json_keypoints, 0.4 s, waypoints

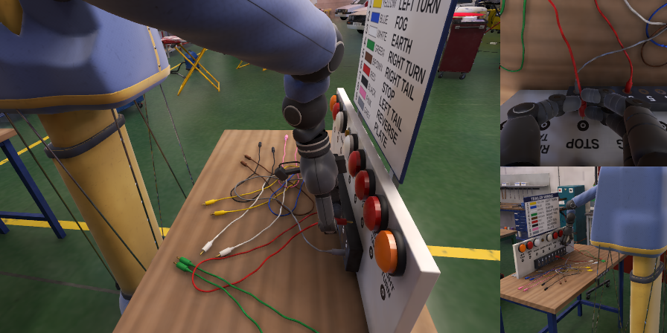R 707 -356 126, 26 -2 -97, 6 100 0, 2, tips 0 -15 160, 15 5 160, -15 13 161. Base. Camera 624 -799 538, -16 83 -53, 99 16 -6
{"arm": {"points": [675.5, -354.2, 242.1, 705.9, -366.9, 126.3, 707.2, -345.4, 126.2], "thumb": [0.0, -15.4, 160.1], "index": [15.2, 4.8, 160.1], "middle": [-15.2, 12.5, 160.7]}, "base": [0.0, 0.0, 0.000]}

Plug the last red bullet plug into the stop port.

{"arm": {"points": [676.3, -355.4, 242.0, 709.5, -366.6, 126.8, 710.5, -346.6, 126.9], "thumb": [0.0, -10.2, 156.9], "index": [15.2, 1.8, 158.6], "middle": [-15.2, 7.7, 158.6]}, "base": [-0.1, -0.1, 0.000]}
